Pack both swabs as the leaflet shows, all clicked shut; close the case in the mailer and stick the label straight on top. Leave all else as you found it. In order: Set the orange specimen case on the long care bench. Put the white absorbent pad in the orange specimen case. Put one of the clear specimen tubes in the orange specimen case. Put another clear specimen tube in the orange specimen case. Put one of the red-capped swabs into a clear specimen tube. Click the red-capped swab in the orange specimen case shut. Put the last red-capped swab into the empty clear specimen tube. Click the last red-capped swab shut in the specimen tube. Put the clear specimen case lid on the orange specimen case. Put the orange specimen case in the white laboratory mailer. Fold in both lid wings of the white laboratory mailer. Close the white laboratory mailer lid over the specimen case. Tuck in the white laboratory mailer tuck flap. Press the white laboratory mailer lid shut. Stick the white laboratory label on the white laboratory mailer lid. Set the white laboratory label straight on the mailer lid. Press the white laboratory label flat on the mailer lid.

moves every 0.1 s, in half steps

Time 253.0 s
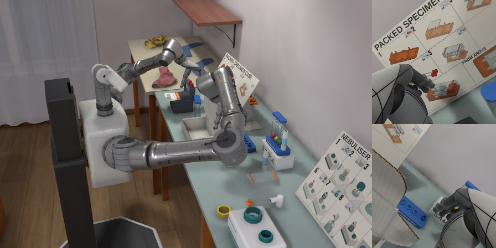C528 R545696618500600500594500534104t509490633i525612635m507613635r489613631e536668527 L508700732500600500406500466104t509510633i525388635m507387635r489387631e416696757

R499498498 L499498498
R499496498 L499496498
R499490498e500494500 L498490497e504494499
R498484497e500486500 L498482497e504486499
R498474497e502478499 L498472497e504478499
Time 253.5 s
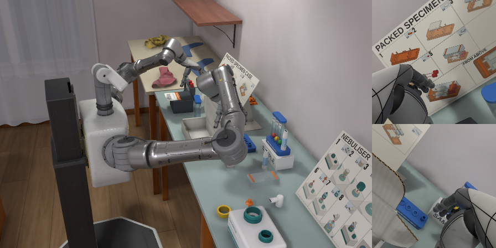C528 R545694618500600500594500534104t509490633i525612635m507613635r489613631e536666527 L508698732500600500406500466104t509510633i525388635m507387635r489387631e416694757

R498468497e503472500 L499466498e504470499
R499460498e501464502 L499460498e503464500
R499454498e501460502 L499454498e504460499
R499448498e501456502 L498446497e507454500
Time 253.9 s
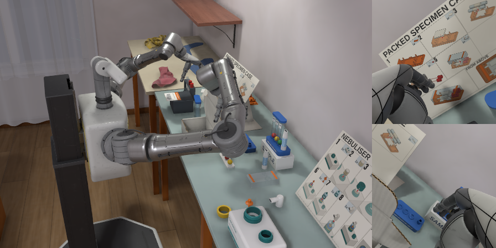C528 R545686618500600500594500534104t509490633i525612635m507613635r489613631e536659527 L508691733500600500406500466104t509510633i525388635m507387635r489387631e416687757

R498444497e501452502 L498442497e507452500
R498446497e500452500 L499446498e504452499
R499450498e500456500 L499450498e504456499
R500458497e501462502 L499456498e504462499
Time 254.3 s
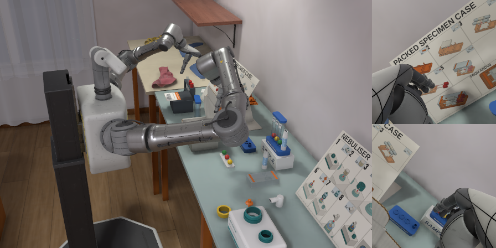C528 R545676618500600500594500534104t509490633i525612635m507613635r489613631e536648527 L508679733500600500406500466104t509510633i525388635m507387635r489387631e416676757

R500458497e501462502 L498458497e504462499
R498458497e500460500 L498460497e503462500
R498458497e501462502 L498460497e504462499
R498458497e501462502 L499456498e504460499
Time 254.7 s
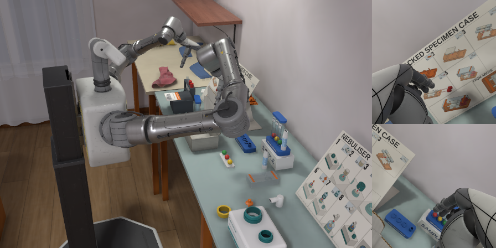C528 R545668618500600500594500534104t509490633i525612635m507613635r489613631e536640527 L508672732500600500406500466104t509510633i525388635m507387635r489387631e416668757

R499458498e501460502 L499454498e504460499
R499458498e501462502 L498458497e504462499
R498458497e501462502 L498458497e504462499
R498458497e501462502 L499458498e504462499
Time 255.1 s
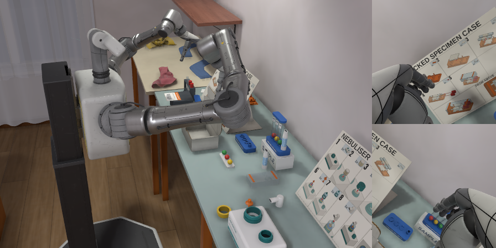C528 R545659618500600500594500534104t509490633i525612635m507613635r489613631e536631527 L508663732500600500406500466104t509510633i525388635m507387635r489387631e416659757

R498458497e501462502 L499456498e504462499
R499458498e501462502 L498458497e504462499
R499458498e501462502 L498458497e504462499
R498458497e501462502 L498458497e504462499
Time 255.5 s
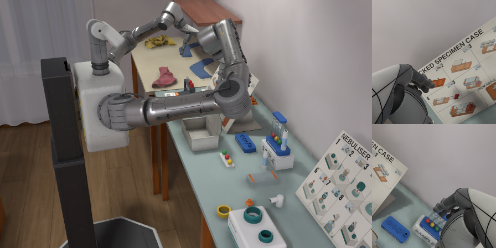C528 R545650618500600500594500534104t509490633i525612635m507613635r489613631e536623527 L508654733500600500406500466104t509510633i525388635m507387635r489387631e416651757

R498456497e500460500 L499454498e507460500
R498460497e500462500 L498458497e504462499
R499462498e501466502 L498460497e504466499
R499462498e501468502 L498462497e507466500
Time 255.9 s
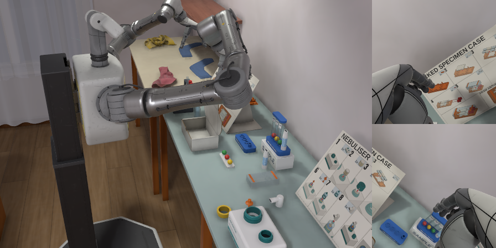C528 R545643618500600500594500534104t509490633i525612635m507613635r489613631e536615527 L508647732500600500406500466104t509510633i525388635m507387635r489387631e416642757

R499464498e501468502 L499464498e507468500
R498464497e503468500 L499464498e504468499
R498460497e503464500 L498458497e504462499
R498454497e500458500 L498454497e504458499
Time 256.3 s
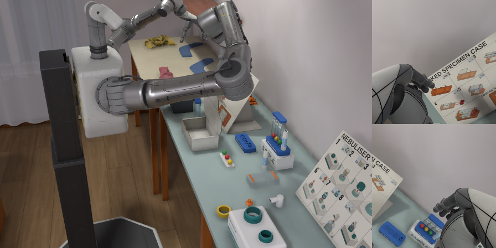C528 R545635618500600500594500534104t509490633i525612635m507613635r489613631e536607527 L508639733500600500406500466104t509510633i525388635m507387635r489387631e416635757

R498458497e500462500 L498456497e506462498
R499462496e501466502 L498460497e507466500
R499460496e503466500 L500460497e506464498
R498458497e501460502 L500458497e504460499
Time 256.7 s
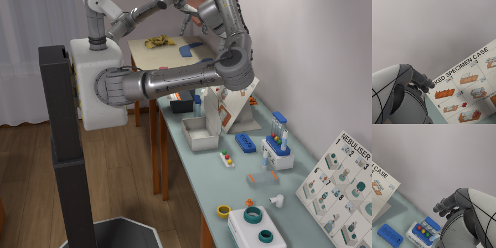C528 R545626618500600500594500534104t509490633i525612635m507613635r489613631e536599527 L508630733500600500406500466104t509510633i525388635m507387635r489387631e416626757

R498458497e501460502 L498456497e504460499
R498456497e501460502 L495456496e504460499
R499458498e501460502 L498458497e504462499
R499464498e503464500 L499464498e503464500
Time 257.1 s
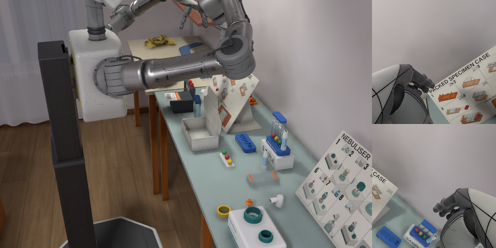C528 R545618618500600500594500534104t509490633i525612635m507613635r489613631e536590527 L508622732500600500406500466104t509510633i525388635m507387635r489387631e416618757

R498472497e503472500 L499472498e503470500
R498480497e501480502 L498480497e503482500
L498488497
hold
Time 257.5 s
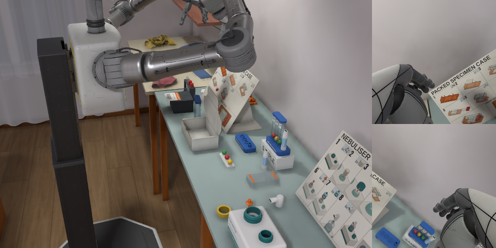C528 R545613618500600500594500534104t509490633i525612635m507613635r489613631e536585527 L508617733500600500406500466104t509510633i525388635m507387635r489387631e416613757

hold
hold
R498496497
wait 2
R494500499504500502500 L498496497
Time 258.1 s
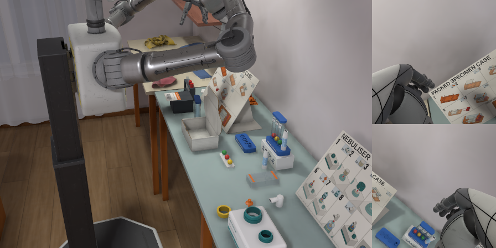C528 R545613618500600500594500534104t509490633i525612635m507613635r489613631e536585527 L508617733500600500406500466104t509510633i525388635m507387635r489387631e416613757

R484502502509502509500e500504493
R474506504517504517500e497504485
R462506505523506525500e494504477
R451506508529510533500e493508473
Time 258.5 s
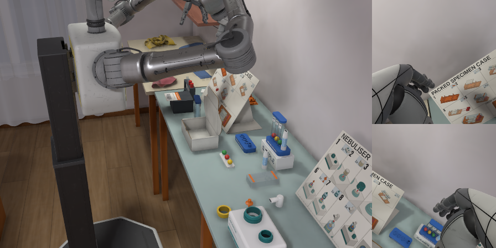C528 R540614620489599510595507532104t509490633i525612635m507613635r489613631e536585524 L508617733500600500406500466104t509510633i525388635m507387635r489387631e416613757

R441500510535514541500e491512467
R431492513540520552500e488512459
R425482512543526563500e483510453
R421468513544532574500e481510450
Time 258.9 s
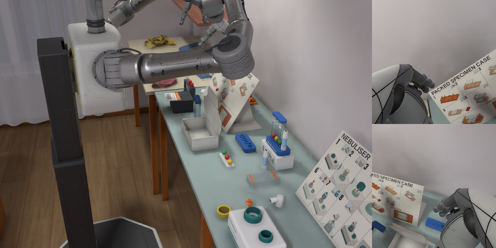C528 R525613624460583538591533523104t509490633i525612635m506613635r489613631e533587516 L508617733500600500406500466104t509510633i525388635m507387635r489387631e416613757

R422450512546538585500e477514445
R431430510546546598500e474514440
R447412506545554610500e468512439
R473396500542560620500e464512437
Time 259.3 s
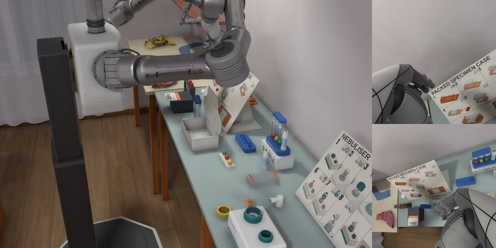C528 R510597628440529575558580516104t509490633i525612635m506613635r489613631e527588504 L508617733500600500406500466104t509510633i525388635m507387635r489387631e416613757

R503390493538564631500e460510438
R537392486536568642500e457510440
R573402475534572650500e453512438
R606420458533572656500e450510440
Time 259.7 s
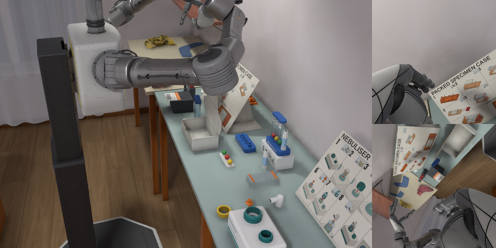C528 R515575628479473594487596525104t509490633i525612635m506613635r489613631e518588491 L508617732500600500406500466104t509510633i525388635m507387635r489387631e416613757

R632448440536574659500e446508443
R652480423536576659500e445502448
R657514407538576655500e446500453
R659546388542580650500
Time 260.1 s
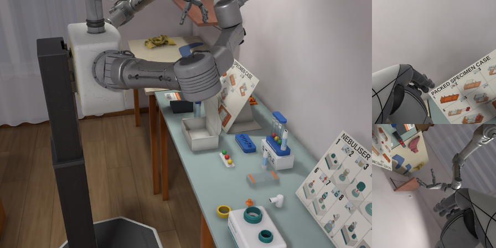C528 R552568612570486570433519571104t509490633i525612635m506613635r489613631e506587479 L508617732500600500406500466104t509510633i525388635m507387635r489387631e416613757

R647576372543584639500
R626600357541588628500
R601618349538590618500e456498473
R570626344534588609500e459498478
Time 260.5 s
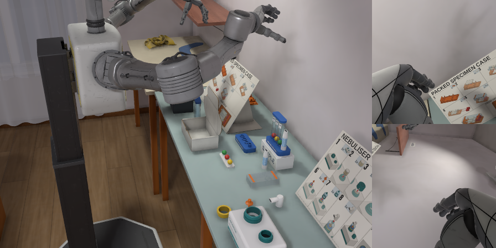C528 R580590583582551525500456590104t509490633i525612635m506613635r489613631e495586472 L509617732500600500406500466104t509510633i525388635m507387635r489387631e416613757

R538630347527586599500
R506626355523584590500
R480616369516578580500
R463606384513572572500
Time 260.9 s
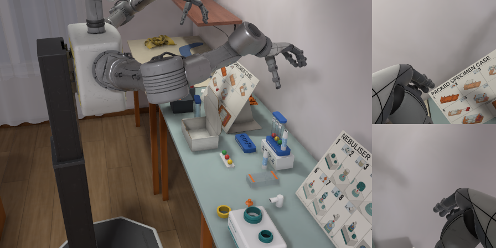C528 R583618552540592501573468560104t509490633i525612635m506613635r489613631e487584468 L509617732500600500406500466104t509510633i525388635m507387635r489387631e416613757

R449592399508564566500
R442576416504556556500
R442558433501546546500
R447544447500538537500
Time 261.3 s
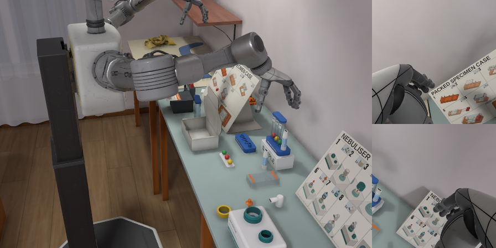C528 R572634535503600497596498527104t509490633i525612635m506613635r489613631e481582466 L509617732500600500406500466104t509510633i525388635m507387635r489387631e416613757

R458532462499528530500
R469520473499520523500
R481510484499512513500
hold
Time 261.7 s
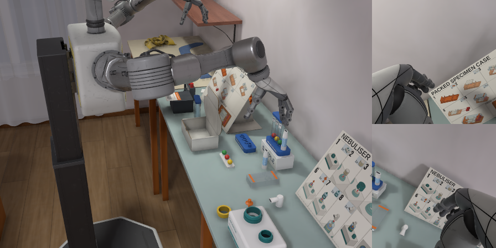C528 R564640528483599499598517508104t509490633i525612635m506613635r489613631e480581466 L509617732500600500406500466104t509510633i525388635m507387635r489387631e416613757

hold
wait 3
R496498501
R494496499
hold
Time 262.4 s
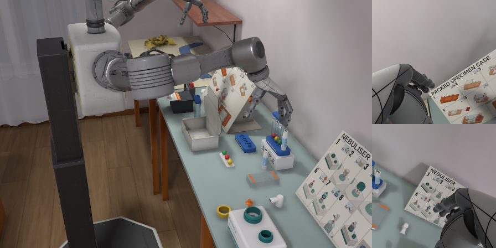C528 R563640527483598499598517508104t509490633i525612635m506613635r489613631e479581466 L509617732500600500406500466104t509510633i525388635m507387635r489387631e416613757

hold
hold
L512502503497498500500
L530508511493498500500
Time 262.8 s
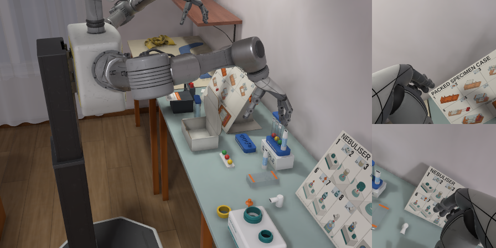C528 R563640527483598499598517508104t509490633i525612635m506613635r489613631e479581466 L509617732500600500406500466104t509510633i525388635m507387635r489387631e417613757

L558514520490496503500
R498500501 L580520526485492503500
L597524531482490503500
L601524534480490502500
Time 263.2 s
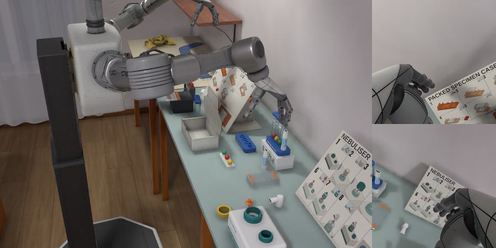C528 R563640528483598499598517508104t509490633i525612635m506613635r489613631e479581466 L522620737498600490407494463104t509510633i525388635m507387635r489387631e430617755

L602524532478492501500
L602524532480492500500
L598524533483490500500
L590522529486490501500
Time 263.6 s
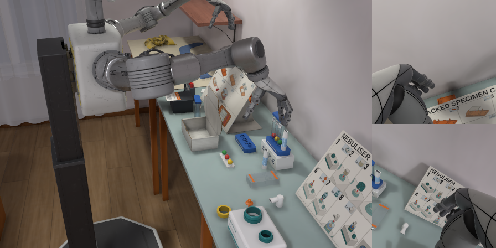C528 R563640528483598499598517508104t509490633i525612635m506613635r489613631e479581466 L546626744496596473410484458104t509510633i525388635m507387635r489387631e448619748

L568518523487492499500
L542510514493494497500
L519504509
hold
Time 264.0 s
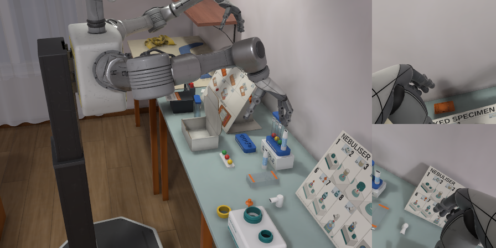C528 R563640527483598499598517508104t509490633i525612635m506613635r489613631e479581466 L557629747497594466412481456104t509510633i525388635m507387635r489387631e458618743

hold
L497498500500500500500
hold
hold
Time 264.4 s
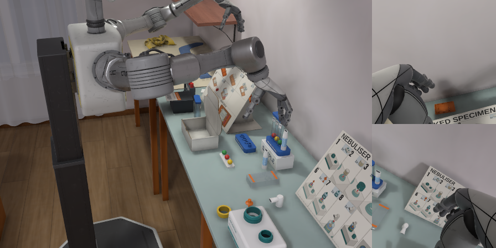C528 R563640527483598499598517508104t509490633i525612635m506613635r489613631e479581466 L557629747497594467412481456104t509510633i525388635m507387635r489387631e458618743

hold
hold
L494496502
L494496502
